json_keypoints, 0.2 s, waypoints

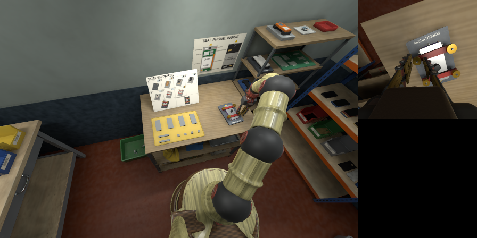R 626 -402 63, 0 0 -100, 12 99 0, 34. Base. Camera 49 178 967, 53 -6 -85, -11 -99 0
{"arm": {"points": [626.0, -401.6, 183.1, 622.3, -428.4, 63.1, 628.9, -374.7, 63.1]}, "base": [0.0, 0.0, 0.000]}

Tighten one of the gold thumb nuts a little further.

{"arm": {"points": [626.1, -401.7, 194.3, 623.0, -428.5, 74.3, 629.1, -374.7, 74.3]}, "base": [0.2, -0.1, 0.000]}
